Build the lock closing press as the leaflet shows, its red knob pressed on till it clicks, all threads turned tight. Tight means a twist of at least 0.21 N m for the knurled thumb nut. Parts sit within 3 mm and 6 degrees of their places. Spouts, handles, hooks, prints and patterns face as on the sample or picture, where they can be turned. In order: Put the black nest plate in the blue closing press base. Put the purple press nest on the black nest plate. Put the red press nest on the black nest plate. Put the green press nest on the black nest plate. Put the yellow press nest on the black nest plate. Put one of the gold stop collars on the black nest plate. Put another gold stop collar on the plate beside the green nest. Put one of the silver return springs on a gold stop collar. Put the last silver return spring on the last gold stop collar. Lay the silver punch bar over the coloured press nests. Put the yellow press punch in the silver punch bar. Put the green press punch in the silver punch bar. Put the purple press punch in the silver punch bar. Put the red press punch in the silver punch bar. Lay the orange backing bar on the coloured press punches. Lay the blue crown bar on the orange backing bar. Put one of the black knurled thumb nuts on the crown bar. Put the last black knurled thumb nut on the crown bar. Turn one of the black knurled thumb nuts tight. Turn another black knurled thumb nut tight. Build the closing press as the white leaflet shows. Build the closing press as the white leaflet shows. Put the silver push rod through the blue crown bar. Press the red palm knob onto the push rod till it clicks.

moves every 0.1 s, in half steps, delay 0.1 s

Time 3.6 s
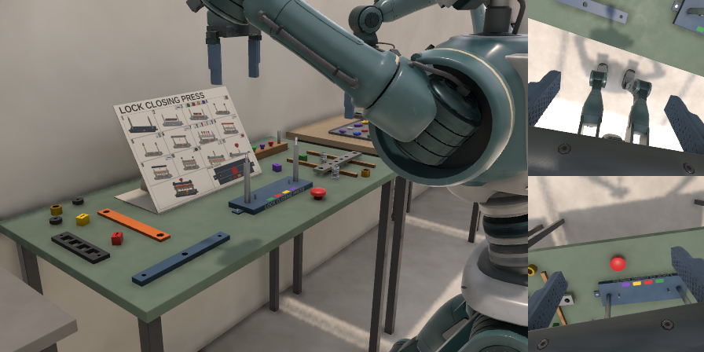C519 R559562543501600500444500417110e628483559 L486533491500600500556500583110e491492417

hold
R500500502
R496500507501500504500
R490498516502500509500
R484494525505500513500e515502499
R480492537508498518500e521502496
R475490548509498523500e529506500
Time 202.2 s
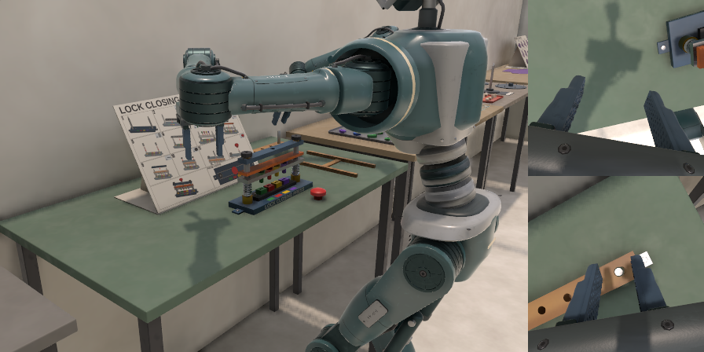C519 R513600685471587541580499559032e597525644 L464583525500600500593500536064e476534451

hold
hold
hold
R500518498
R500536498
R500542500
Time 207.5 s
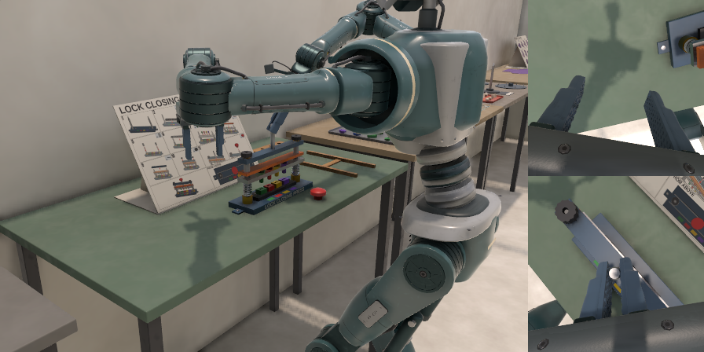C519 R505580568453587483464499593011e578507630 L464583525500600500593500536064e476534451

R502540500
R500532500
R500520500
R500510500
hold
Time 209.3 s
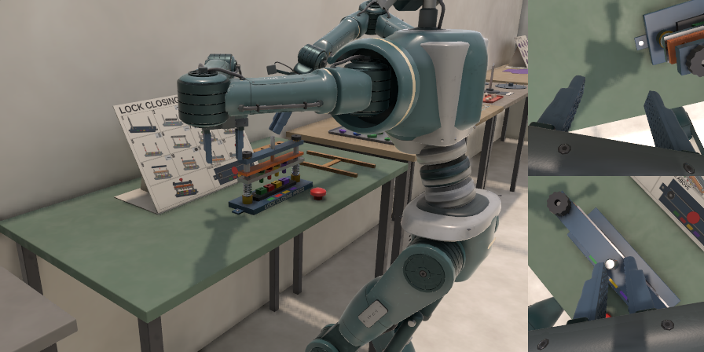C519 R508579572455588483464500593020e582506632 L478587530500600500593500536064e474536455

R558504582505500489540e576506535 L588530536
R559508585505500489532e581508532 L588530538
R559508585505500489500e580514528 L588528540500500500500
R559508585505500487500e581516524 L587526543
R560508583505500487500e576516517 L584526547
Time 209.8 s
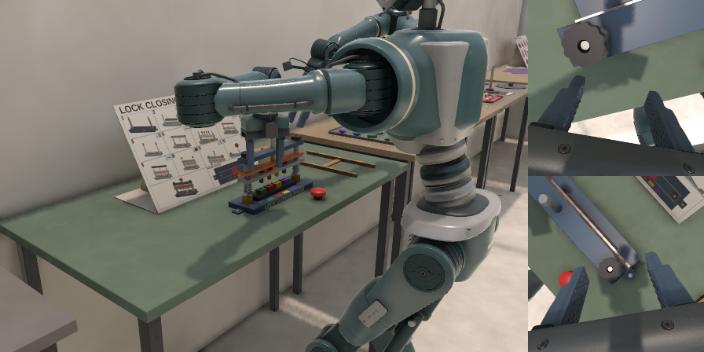C519 R523580594463592487464499593065e604509641 L503596541499600500593501536064e470540473

R559508585505500489500e577520513 L582526548
R559506585505500489500e574520508 L581524552
R559506585505500489500e569518503 L580522556
R559506585505500489500 L576526557500502500500
R559506585505500489500 L568532554
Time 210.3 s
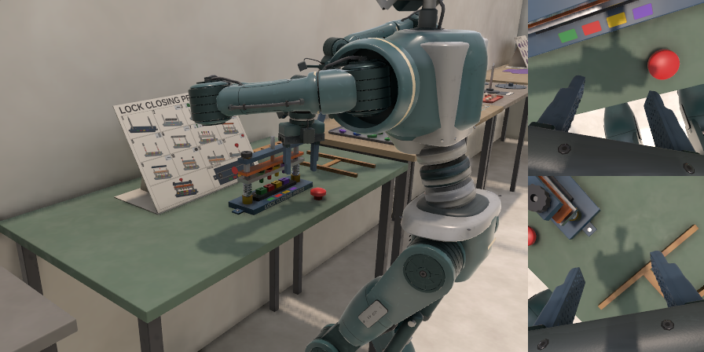C519 R540581617474596490464500593070e625514645 L526602555499600500593501536064e473546501

R558506582505500489500 L547534537
R555506577505500489500 L526532520
R544506561504500491500 L510520508502500498500
R531504544504502493500e517502496
R516502522
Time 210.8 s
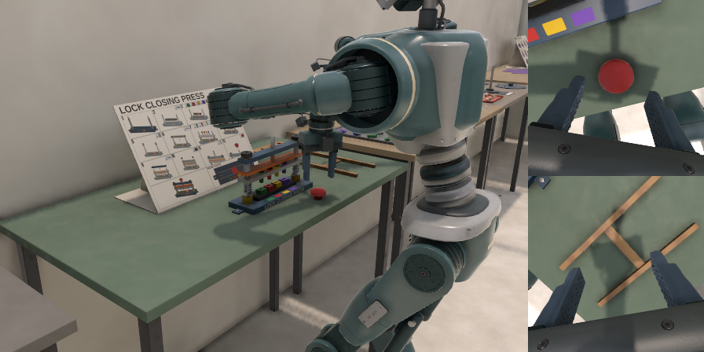C519 R555583638483598493463500593070e639520644 L537610564499600500594501535064e480552515

hold
R500500500
R500500500
L500504500
L500520498
L500538498
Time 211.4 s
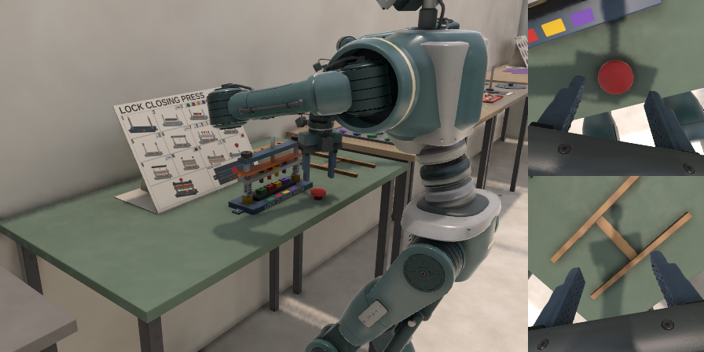C519 R557583641485599494464500593070e640520643 L537611564500600500594500535064e480552515

L500540500
L500536500
L500532500
L500530500
L500518500
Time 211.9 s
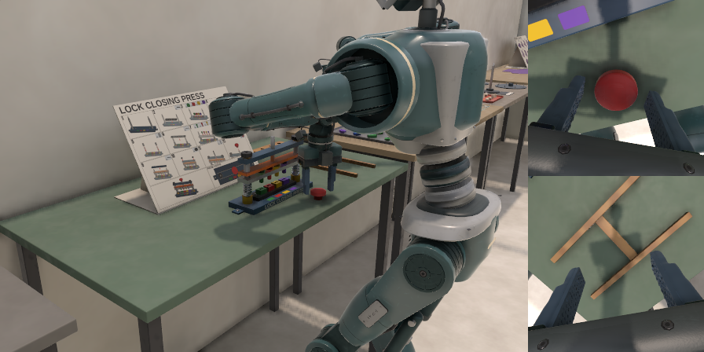C519 R557583641485599494464500593070e640520643 L537621564500600500594500535064e481557514

hold
L500500500
L500500500500500500460
L500500500500500500460
L500500500500500500460
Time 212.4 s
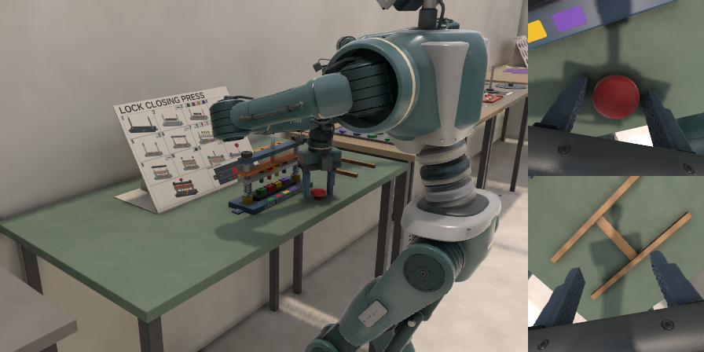C519 R557583641485599494464500593070e640520643 L537623564500600500594500535056e481558514

L500500500500500500460
L500500500500500500460
L500500500500500500490
L500500500500500500490
L500500500500500500490
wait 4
L498478502
L492456500
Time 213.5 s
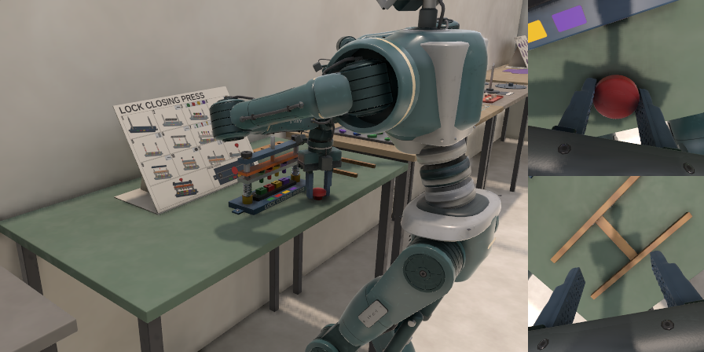C519 R557583641485599494464500593070e640520643 L537623564500600500594500535041e481558514

L481442502
L472432504
L464422506
L458416507
L456414507
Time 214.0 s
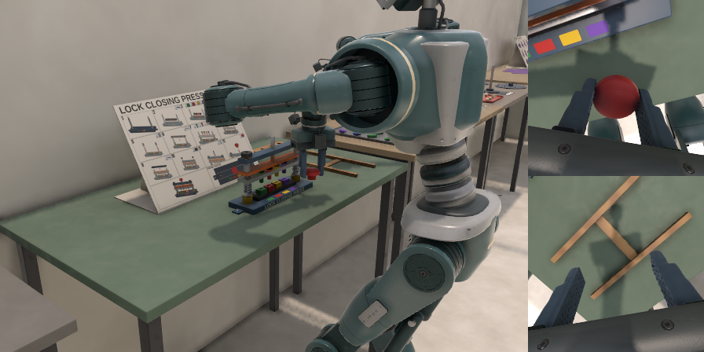C519 R557583641485599494464500593070e640520643 L531606565500600500594500535041e477548512

L451416508
L447420509
L443422508
L439428509
L439442509
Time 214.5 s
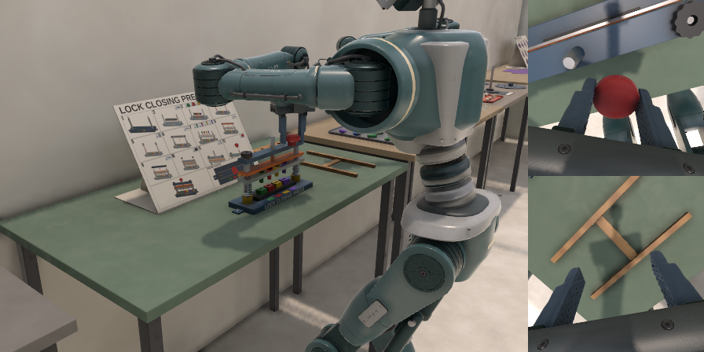C519 R557583641485599494464500593070e640520643 L517583567500600500594500535041e474535505

L449472507
L466498505
L483508502
hold
hold
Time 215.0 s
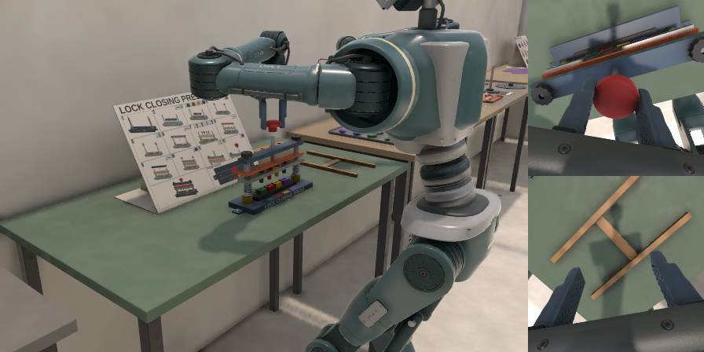C519 R557583641485599494464500593070e640520643 L505576568500600500594500535041e473532501

hold
L502512500
L502524502
L502526502
L502520500
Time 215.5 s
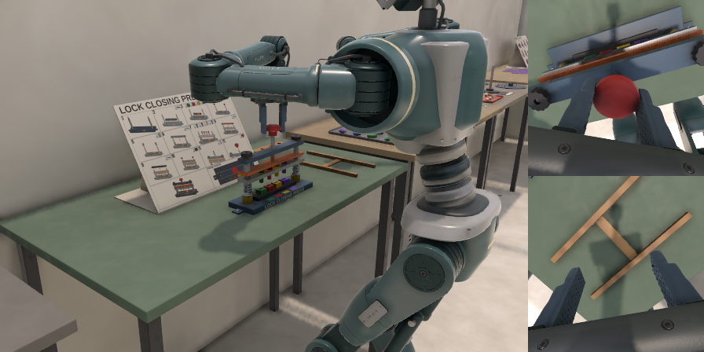C519 R557583641485599494464500593070e640520643 L506580569500600500594500535041e473534501

L500512498
hold
L500500500
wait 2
L500506500
L500514500
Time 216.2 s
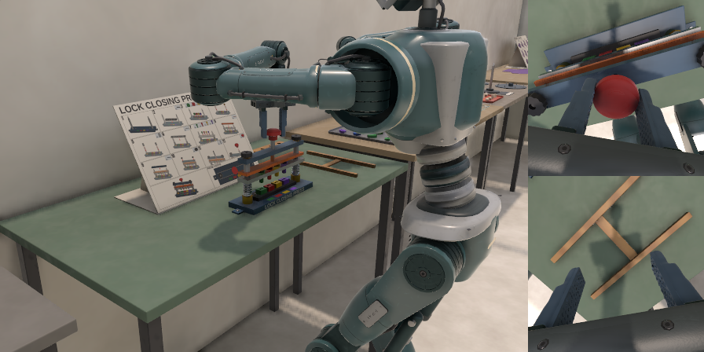C519 R557583641485599494464500593070e640520643 L506582569500600500594500535041e473535501

L500516500
L500522500498500498500
L500530500
L500534500
L500534498
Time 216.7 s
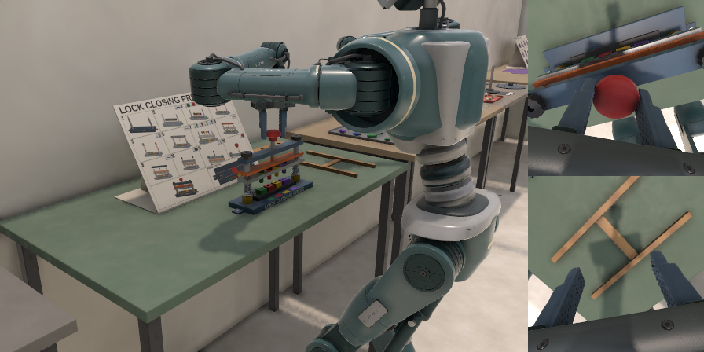C519 R557583641485599495464500593070e640520643 L506583569500600500594500535041e473536501

hold
hold
L502526498
L502518498
L502508498
L502502498
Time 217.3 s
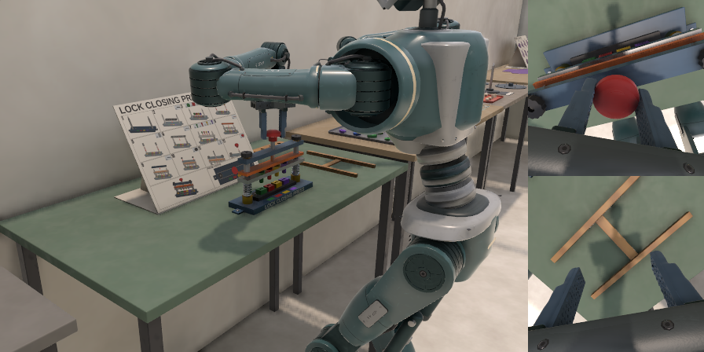C519 R557583641485599494464500593070e640520643 L506583569499600501594500535041e473536501

hold
L502500500
hold
hold
L500500500500500500510
hold
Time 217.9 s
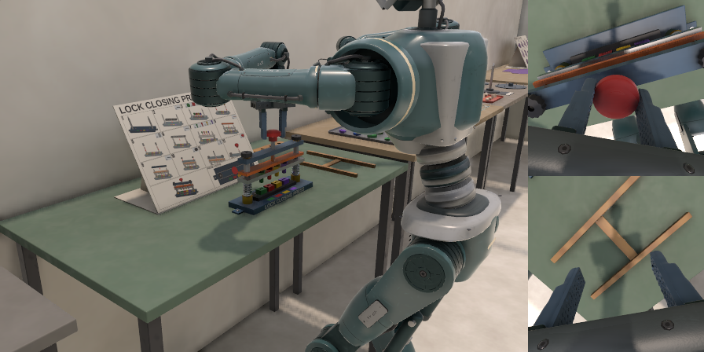C519 R557583641485599494464500593070e640520643 L506583569500600500594500535041e473536501

hold
hold
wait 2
L500480500
L499460496
L492454482
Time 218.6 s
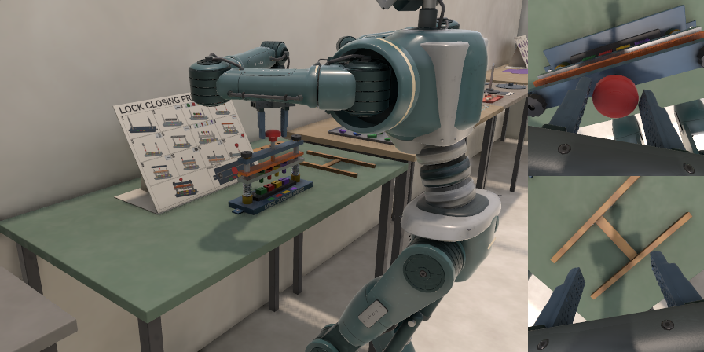C519 R557583641485599494464500593070e640520643 L506581569500600500594500535051e473535501

L483462466500500500529
L471472445
L460478428
L456482419
L457486415
